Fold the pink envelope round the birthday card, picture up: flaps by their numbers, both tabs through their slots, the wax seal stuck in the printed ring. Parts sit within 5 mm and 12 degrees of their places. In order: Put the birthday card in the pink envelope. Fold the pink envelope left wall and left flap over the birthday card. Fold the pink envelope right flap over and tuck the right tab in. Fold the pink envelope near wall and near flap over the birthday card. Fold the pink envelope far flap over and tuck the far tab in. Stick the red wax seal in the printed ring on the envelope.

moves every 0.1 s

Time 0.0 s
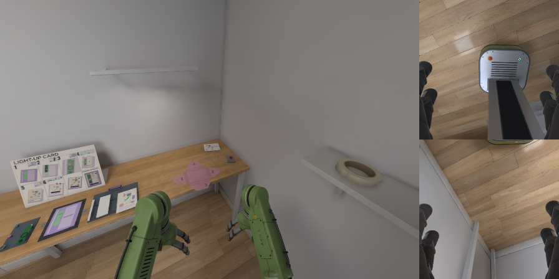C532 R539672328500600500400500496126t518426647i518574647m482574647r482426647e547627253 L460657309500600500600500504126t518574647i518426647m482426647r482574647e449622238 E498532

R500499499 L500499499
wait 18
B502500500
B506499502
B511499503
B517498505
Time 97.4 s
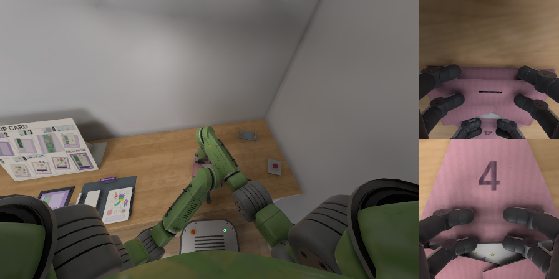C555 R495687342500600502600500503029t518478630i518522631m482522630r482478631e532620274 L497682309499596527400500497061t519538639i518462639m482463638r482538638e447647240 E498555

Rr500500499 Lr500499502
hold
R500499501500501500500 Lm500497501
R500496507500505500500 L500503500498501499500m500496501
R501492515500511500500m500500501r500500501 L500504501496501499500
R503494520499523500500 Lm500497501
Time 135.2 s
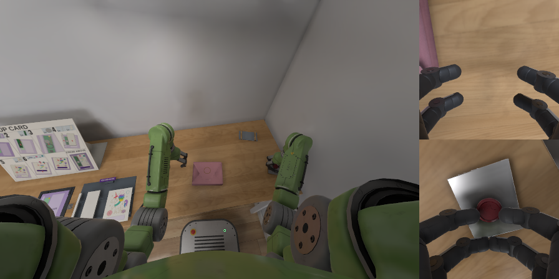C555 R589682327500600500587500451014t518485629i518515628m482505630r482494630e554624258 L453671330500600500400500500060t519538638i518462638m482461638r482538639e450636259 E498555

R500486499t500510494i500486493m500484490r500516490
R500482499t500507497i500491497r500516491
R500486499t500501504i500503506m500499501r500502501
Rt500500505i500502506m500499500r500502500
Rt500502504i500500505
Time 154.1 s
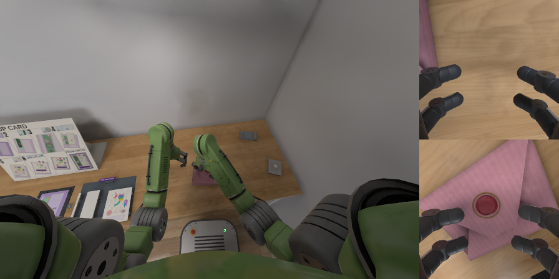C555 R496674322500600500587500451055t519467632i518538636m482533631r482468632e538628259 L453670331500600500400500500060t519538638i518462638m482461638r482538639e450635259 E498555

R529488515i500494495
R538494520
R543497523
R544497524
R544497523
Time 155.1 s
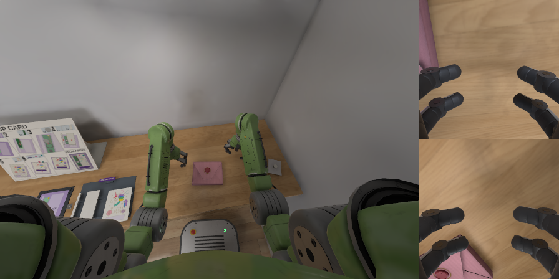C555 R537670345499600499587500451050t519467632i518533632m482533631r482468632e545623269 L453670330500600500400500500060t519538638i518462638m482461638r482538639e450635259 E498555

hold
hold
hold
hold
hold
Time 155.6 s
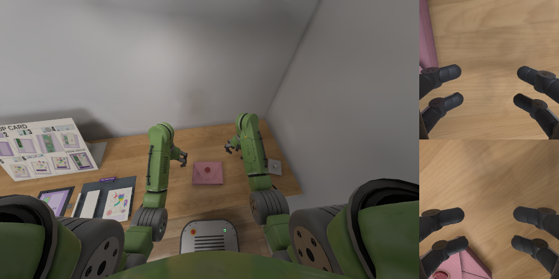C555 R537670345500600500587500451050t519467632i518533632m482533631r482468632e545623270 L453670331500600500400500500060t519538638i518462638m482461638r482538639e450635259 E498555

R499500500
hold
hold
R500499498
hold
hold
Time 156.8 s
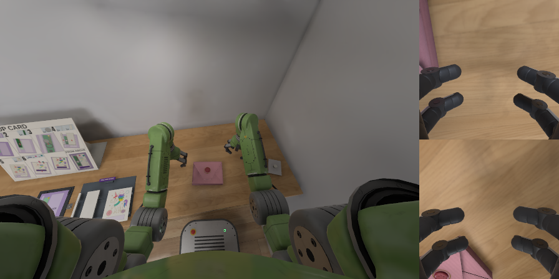C555 R537670345500600500587500451050t519467632i518533632m482533631r482468632e545623269 L453670330500600500400500500060t519538638i518462638m482461638r482538639e450635259 E498555

done
